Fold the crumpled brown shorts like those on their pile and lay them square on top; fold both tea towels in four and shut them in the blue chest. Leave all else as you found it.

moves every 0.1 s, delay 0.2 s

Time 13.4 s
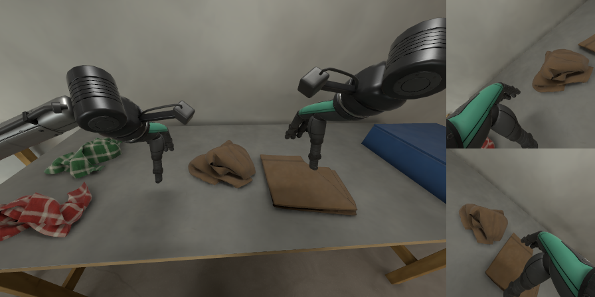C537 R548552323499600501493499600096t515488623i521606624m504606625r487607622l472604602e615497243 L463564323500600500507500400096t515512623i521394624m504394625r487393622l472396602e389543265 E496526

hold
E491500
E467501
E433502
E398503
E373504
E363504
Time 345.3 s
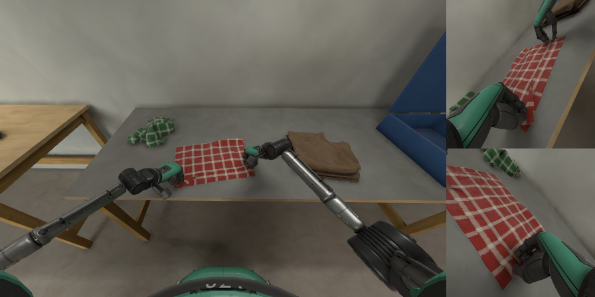C545 R531639361500600500450500587014t515533624i521561626m504562625r488562621l472564610e583591265 L454638337509598515451518414000t515459624i521449626m504451625r487449622l472447609e388578242 E500542

Lt504471485i497519491m501508495
Lt506465480i497523489m501510494
R500502500t501498501
Lt506470482
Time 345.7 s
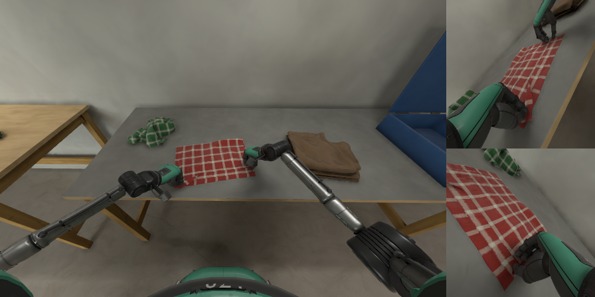C545 R531639361500600500450500587013t515534624i521562626m504562625r488562621l472564610e583591265 L454639337509598515451518414000t514454622i522451625m504452624r487453622l472451609e388578242 E500542

Li497522489
Lt507470482
Rt501497500
Li497522489
Lm502510495
L500500500t507470482i497522488
Lt507469482
Rt500497501 Lm501511494
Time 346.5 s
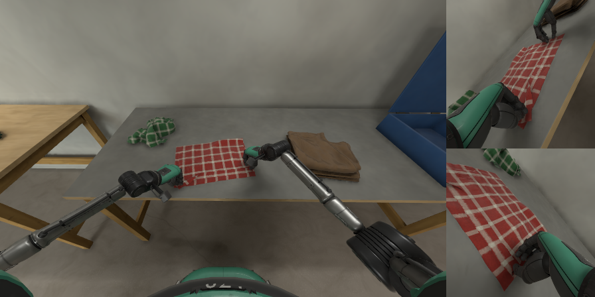C545 R531639361500600500450500587014t515533624i521561626m504562625r488562621l472564610e583591265 L454639337509598515451518414000t513452622i522452625m504451625r487453622l472451609e388578242 E500542

hold
hold
hold
Li497521489
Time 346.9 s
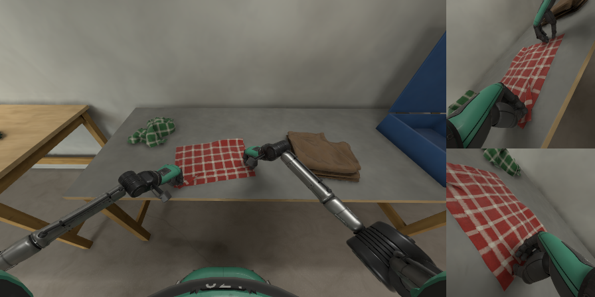C545 R531639361500600500450500587014t515533624i521561626m504562625r488562621l472564610e583591265 L454639337509598515451518414000t513450621i521452625m502452625r487453622l472451609e388578242 E500542

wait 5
Rt500496502
hold
hold
Rt501496501
Rt501496500
hold
hold
hold
hold
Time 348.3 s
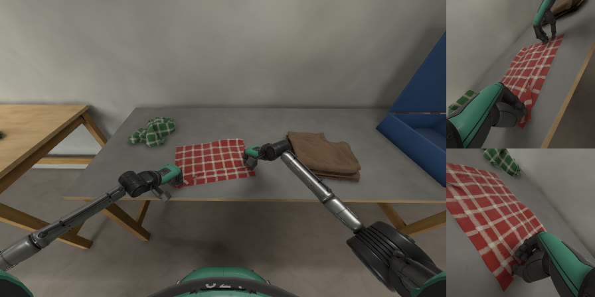C545 R531639361500600500450500587015t515532624i521561626m504562625r488562621l472564610e583591265 L454639337509598515451518414000t512450621i521452625m502452625r487453622l472451609e388578242 E500542

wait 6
Rt500496501
hold
hold
hold
hold
R501502498t500495501i500501500m500501501r500501500l500501500
R502502497t500493501i500503500m500503501r500503500l500503500 L499500500
R502502496t500490500i500505500m500504500r500505500l500505500 L498500499
R502502496t500492500i500502500m500502500r500502500l500502500 L498500499
R503502496t500489500i500504500m500505500r500504500l500504500 L498500499
R503502497t500492500m500503500 L498500499
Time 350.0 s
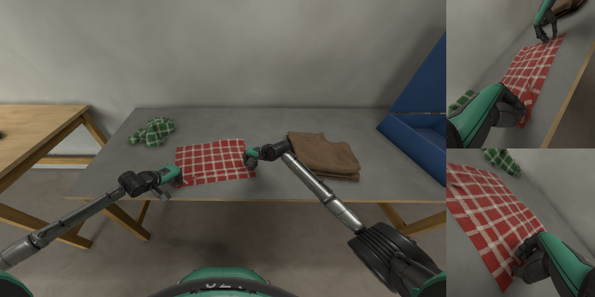C545 R531639360500600500450500587022t515528624i521565625m504565625r488566621l472568610e584591264 L453639337509598515451518414000t512450621i521452625m502452625r487453622l472451609e388578242 E500542

R503502497t500490500i500506500m500506500r500505500l500506500 L498500499
R502502496i500503500m500503500l500503500 L498500500
R502501496t500490500i500505500m500505500r500505500l500505500 L498500500
R502501496m500504500r500504500 L498500499
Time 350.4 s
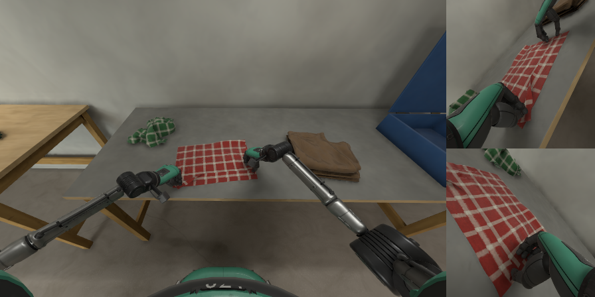C545 R532639359500600500450500587034t516521624i521570625m504569625r488570622l472572610e585591263 L452639337509598515451518414000t512450621i521452625m502452625r487453622l472451609e387577241 E500542

R503501497t499490500i500505500m500505500r500505500l500505500 L498500499
R502501497i500504500m500504500 L498499499
R502501497t499492500i500505500m500505500r500504500l500505500
R502501497t499494500i500504500m500504500r500504500 L498500499
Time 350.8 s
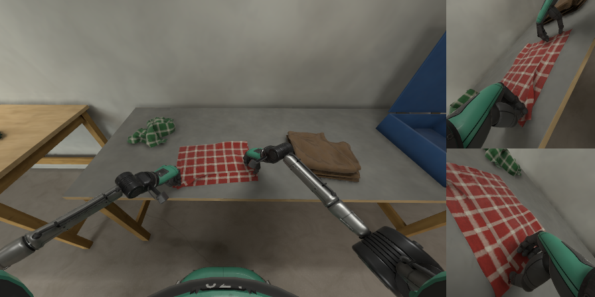C545 R533639358500600500450500587046t516514624i521575626m504574625r488575622l472577610e585592262 L451639336509598515451518414000t512450621i521452625m502452625r487453622l472451609e387577241 E500542

R503501497t499493500i500504500m500505500r500505500l500505500
R503501497i500503500m500505500r500504500 L498500499
R503501496t499494500i500504500m500506500r500504500l500504500
Rr500503500 L498499500
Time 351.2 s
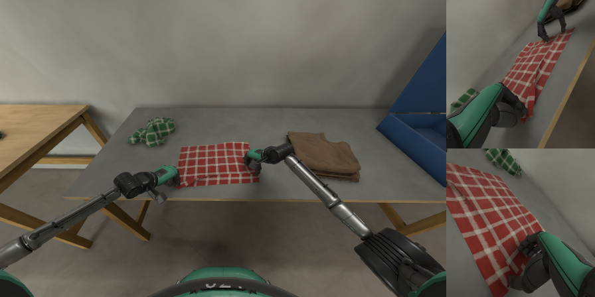C545 R533639357500600500450500587056t515509624i521580626m504579625r487580622l472583610e586592262 L451639336509598515452518414000t512450621i521452625m502452625r487453622l472451609e386576241 E500542

R502501498m500502500 L498500500
Rt499498501 L498500499
Rt499500501i500499500r500499500l500499500 L499500499
Rt500508500i500497500m500499500r500494500l500494500
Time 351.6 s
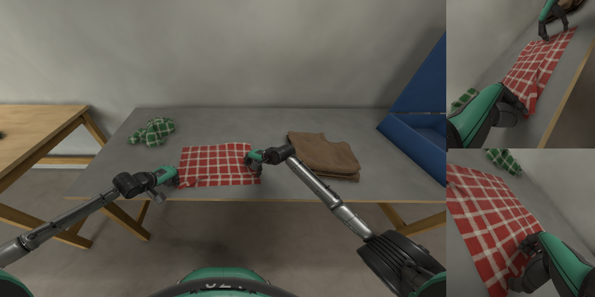C545 R534639356500600500450500587062t515506624i521583626m504583625r487584622l472586610e587592261 L450639336509598515452518414000t512450621i521452625m502452625r487453622l472451609e386576241 E500542

Rt501515499i500494500m500497500
Rt501523497i500490499m500495499
R500501500t501521497i500490498m500493499r500496500l500497499
Rt500512499i500492499m500493500r500494500l500494499
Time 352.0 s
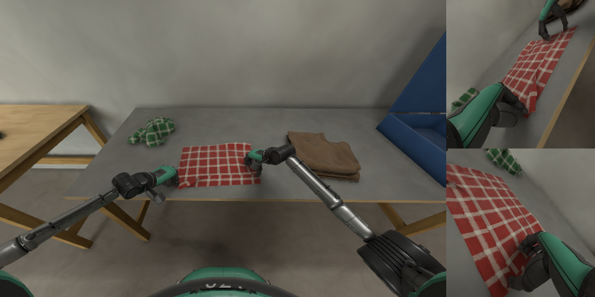C545 R534639356500600500450500587052t515514624i521579626m504582625r487579622l472580610e587592261 L450639336509598515452518414000t512450621i521452625m502452625r487453622l472451609e386575241 E500542

Rt500503500m500494500r500492500l500493500
Rt500498501m500495501r500493500l500494500
Rt500497501m500496500r500494500l500495500
Rl500496500
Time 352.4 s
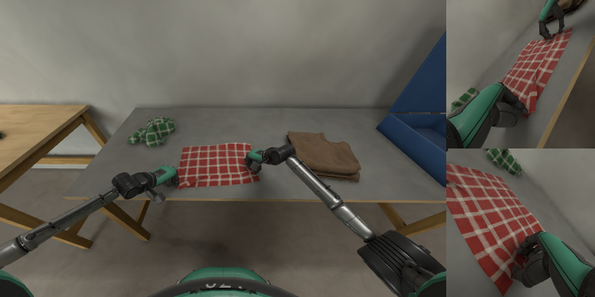C545 R534639356500600500450500587030t516528623i521570624m504575625r487571622l472573609e587592261 L450639336509598515452518414000t512450621i521452625m502452625r487453622l472451609e386575241 E500542

Rt499497501i500500501m500497500r500497500l500497500
hold
Rr500498500l501498500
Ri500499500m500498500r500498500l501498500
hold
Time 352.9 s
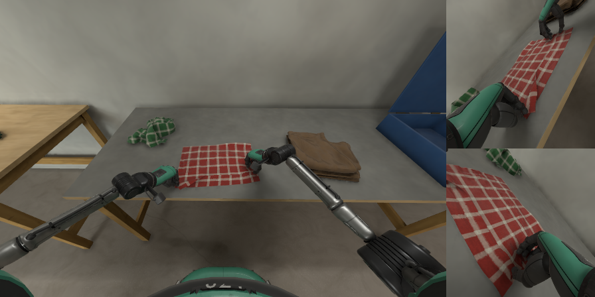C545 R534639356500600500450500587030t515526624i521569625m504571625r488565622l472568609e587592261 L450639336509598515452518414000t512450621i521452625m502452625r487453622l472451609e386575241 E500542

Rl500499500
Rr500499500l500499500
hold
Ri500499500
hold
Rm500499500
hold
Rm500498500
Rl500499500
hold
Rr500499500
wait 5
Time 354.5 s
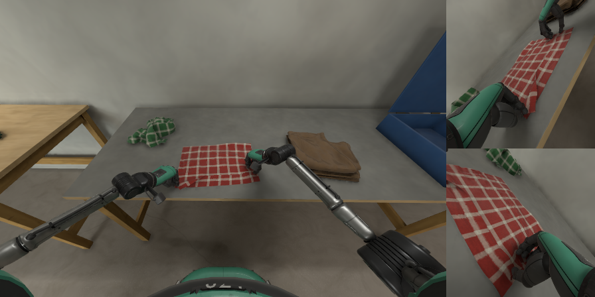C545 R534639356500600500450500587028t515526624i521568625m504569625r488563622l473565609e587592261 L450639336509598515452518414000t512450621i521452625m502452625r487453622l472451609e386575241 E500542

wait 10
R501501500498503499500 L500495500
R502501501497506498500 L501491500
R502500502496507498500 L504492497
R502500501497507498500i500499500 L507497494
R502501501498505499500 L510499492
R501502500 L510500493t503504502i499500500m502499500r500496500l500496500
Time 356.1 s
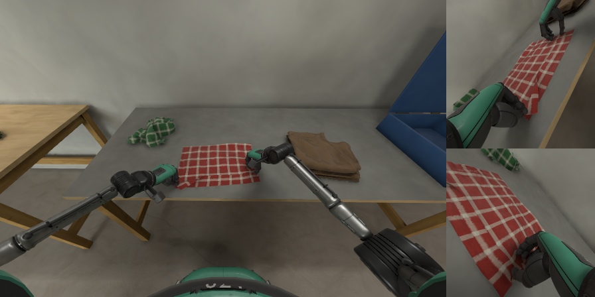C545 R534639356502600496457504590029t515525624i521568625m504569625r488563622l473565609e585592262 L451636335509598515451518414000t512450621i521452625m502452625r487453622l472451609e385575240 E500542

L507502495t502506501i500499500
R501503500 L503506498t502506501i501499500m501499500
L500508500t501501499i501502499
R500504499 L500508500t501502500i501500500m500499500
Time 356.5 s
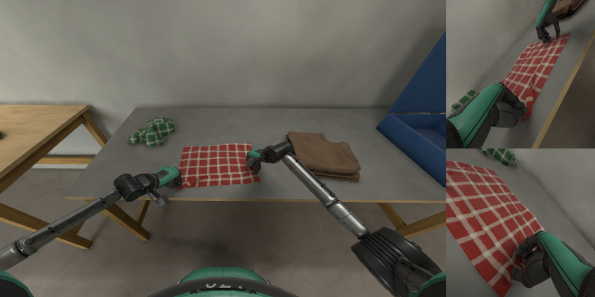C545 R534639357502600495459505591029t515524624i521567625m504568625r488563622l473565609e584592263 L454637332509598515452518414000t513454622i522450626m503451625r487450622l472448609e386577239 E500542

R501504499t500501500 L500505500t500501500
Lt501495498i499506498m500503499r500504500l500504500
Lt503481491i497514494m501507497
Lt506469483i496520490m502511495
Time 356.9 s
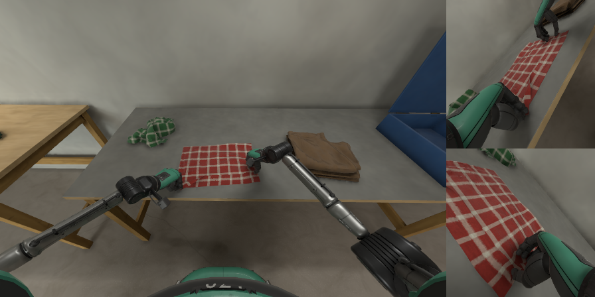C545 R534639357502600496459505591028t515524624i521566625m504568625r488563622l473565609e584592263 L454639333509598516451518414000t513455622i523451625m503451625r487449622l472447609e387577239 E500542

Lt506469482i497521489
Rl500499500
Lt508471483
Lt508471483m503511494
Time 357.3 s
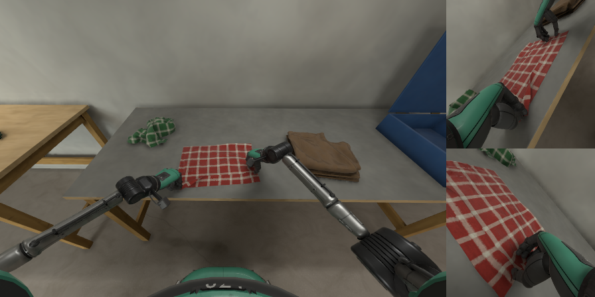C545 R534639357502600496459505591028t515524624i521567625m504568625r488563622l473565609e584592263 L454639332509598516451518414000t512451621i521454624m502451625r487453622l472451609e387577239 E500542

hold
Lm502512494
hold
hold
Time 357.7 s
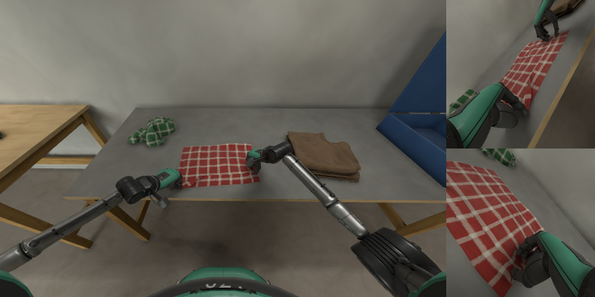C545 R534639357502600496459505591028t515524624i521567625m504568625r488563622l473564609e584592263 L454639333509598516451518414000t513451621i521454624m506449626r487453622l472451609e387577239 E500542

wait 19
L500502501
hold
hold
R501504499t500499500i500501500m500501500r500502500l500503500
R502504497i500503500m500502500r500505500l500506500
R502503496t500494500i500509500m500507500r500511500l500512500
R502503496t500498500i500504500m500503500r500507500l500507500
R502503497t500492500i500509500m500507501r500510500l500509500
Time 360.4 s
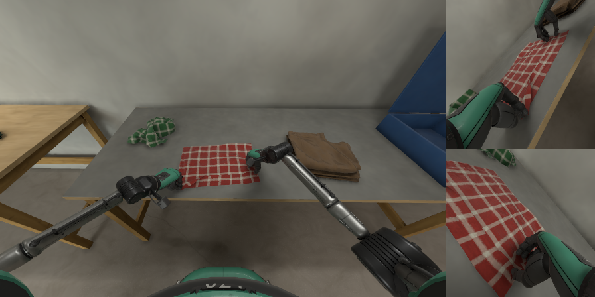C545 R535639356502600496459505591030t515524624i521569625m504570625r488566622l473568609e585592262 L454639333509598516451518414000t513451621i521454624m506449626r487453622l472451609e387577239 E500542

R502503497t500496500i500506500m500504501r500504500l500503500
R502503497t501489500i500511500m500510501r500508500l500507500
R502503497t501494500i500507500m500506501r500502500l500502500
R502503497t500489500i500511500m500511501r500506500l500505500
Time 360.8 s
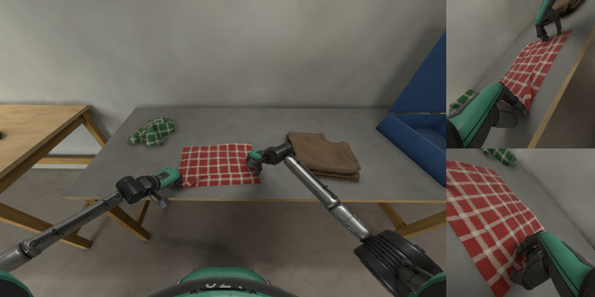C545 R535639355502600496460505591043t515518624i521576625m504575625r487576622l472577609e586592261 L454639333509598516451518414000t513451621i521454624m506449626r487453622l472451609e387577239 E500542

R502503497t500494500i500507500r500502500
R502503497500500500500t500490500i500510500m500513501r500506500l500507500
R501503497t500493500i500506500l500504500
R501503497t500492500i500507500m500512501r500506500l501503500
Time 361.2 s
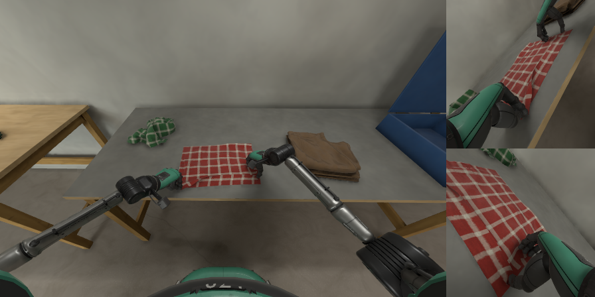C545 R536639354502600496460505591060t515509624i521585625m504582624r487581622l472583609e587592260 L454639333509598516451518414000t513451621i521454624m506449626r487453622l472451609e387577239 E500542

R501503497t500494500m499511501r500505500l500504499
R501503497t500499500i500500501m499511501r500505500l500505499
R501503497t500503500i500497500
Rt500508501i500495501m500500501r500497500l500498501
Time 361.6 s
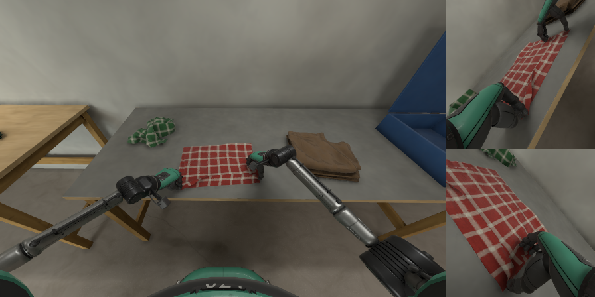C545 R536639353502600497460504591077t515500624i521593625m504591625r487588622l473589609e588593259 L454639333509598516451518414000t513451621i521454624m506449626r487453622l472451609e387577239 E500542

Rt501517500i500491500m500493500l500496501
Rt500501500i500499500m500498500r500501500l500499500
Rm500495500r500503500l500503499
Ri500504500
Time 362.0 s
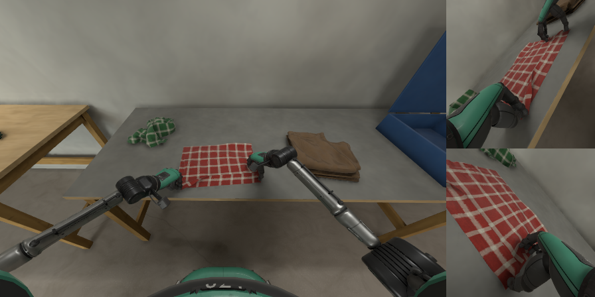C545 R536639352502600497460503591063t515512625i521586626m504592625r487586622l472588609e588593258 L454639333509598516451518414000t513451621i521454624m506449626r487453622l472451609e387577239 E500542

Rt500496500i500503500m501496501l500501500
Ri500503500
Rm501496501
Ri500500499
Ri500499500l500501500
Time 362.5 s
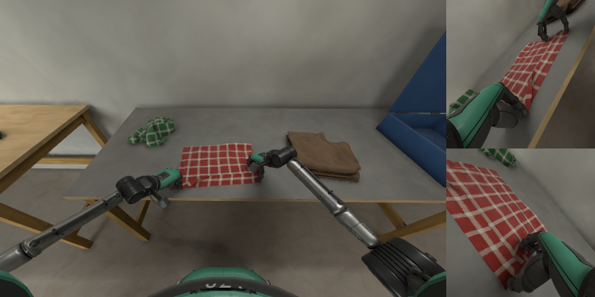C545 R536639352502600497460503591071t515504625i521590625m504590625r487590622l472591609e588593258 L454639333509598516451518414000t513451621i521454624m506449626r487453622l472451609e387577239 E500542

Rm500497501
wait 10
Rm499497500
hold
hold
Rm500498500
hold
Rm500499500
hold
hold
Rm501499501
hold
hold
Rm500500501
Rm500500501
hold
hold
hold
hold
Rm500501501
hold
hold
hold
hold
hold
hold
hold
hold
Rm501502501
hold
hold
Rm500502500
hold
hold
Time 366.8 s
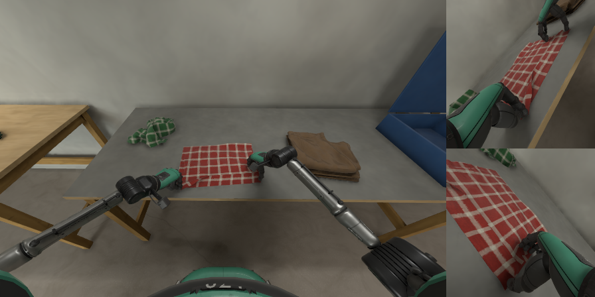C545 R536639352502600497460503591071t515504625i521590625m504589626r487590622l472591609e588593258 L454639333509598516451518414000t513451621i521454624m506449626r487453622l472451609e387577239 E500542

hold
hold
hold
Rm500502501
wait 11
Rm500502502
hold
hold
hold
Rm500503500
hold
hold
hold
R500502500499500500500m500502501
R500496501500503501500t500503500i500499500m500499500r500496500l500497500
R500489503501507501500t500509500i500495500m500497500r500495500l500495500
R498489506502510501500t500504500m500495500l500496500
R496493508503510501500t500507500i500491500m500490500r500493500l499495499
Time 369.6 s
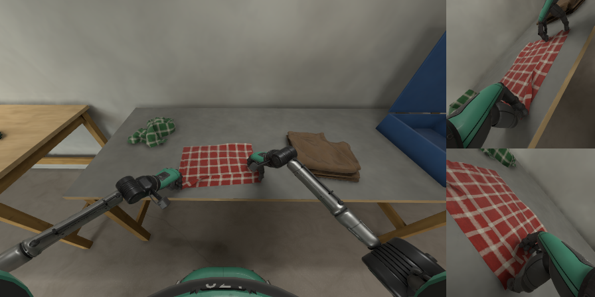C545 R537638352501600497462503593069t515505625i521589625m504589626r487588622l473588610e588593257 L454639333509598516451518414000t513451621i521454624m506450626r487453622l472451609e387577239 E500542

R494497509503510501500t500510500i500488500m500488500r500488500l499496498
R495498509503509501500t500510500i500488500m500488500r500489500
R497499506502506501500t500504500i500495500m500494500r500495500
R499500503501502500500t500503500i500497500m500497500r500498500l500496500
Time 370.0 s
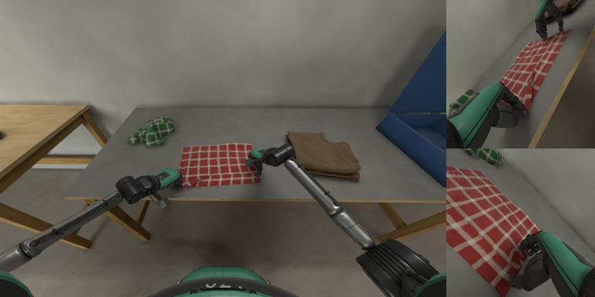C545 R535636355500600501476499597047t515516625i521577626m504578626r487577622l473579610e584595258 L454639333509598516451518414000t513451621i521454624m506449626r487453622l472451609e387577239 E500542

Rt500506499i500496499m500498499r500499500
Rt501518496i500489498m500494498
Rt500501500i500499500m500499500
Ri500503501
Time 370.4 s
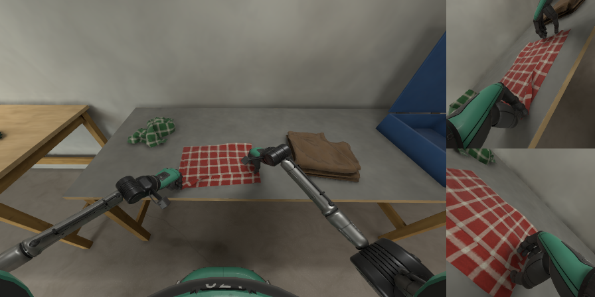C545 R534635357499600502479497598035t515522624i521571625m504572625r487573622l472576609e583595258 L454639333509598516451518414000t513451621i521454624m506449626r487453622l472451609e387577239 E500542

Ri500506501m500503501
R500501500
R500505500
R500510500
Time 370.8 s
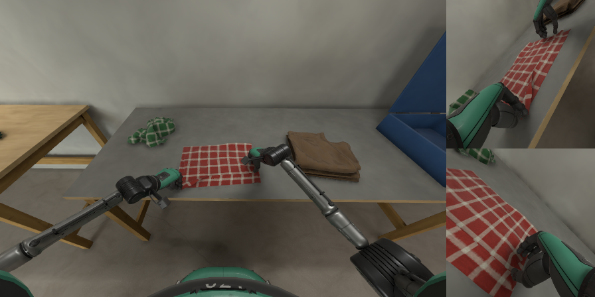C545 R534635357499600503479497598035t515522624i521572625m504572625r487573622l472575609e583595258 L454639333509598516451518414000t513451621i521454624m506449626r487453622l472451609e387577239 E500542

R500510500
R500507500
R500505500
R500505500
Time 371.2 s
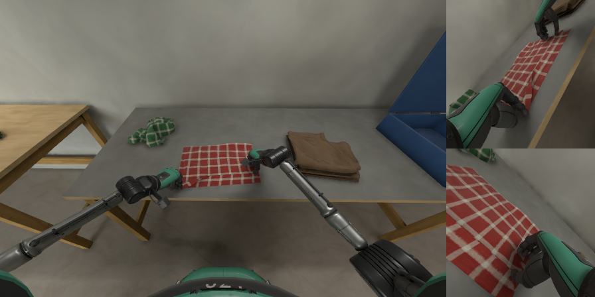C545 R534639357499600502479497598036t515522624i521572625m504572625r487573622l472575609e582595258 L454639333509598516451518414000t513451621i521454624m506449626r487453622l472451609e387577239 E500542

hold
R500504500
hold
hold
